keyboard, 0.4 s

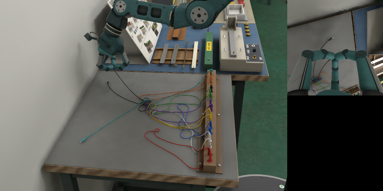R -145 607 1143, -2 97 24, 82 -12 56, 2, tips 0 -10 137, 7 4 135, -9 5 137. Base. Camera 677, -3 54 84, 100 6 0

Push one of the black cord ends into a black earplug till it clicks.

> r34 x2 index 0 0 1 middle 1 1 0
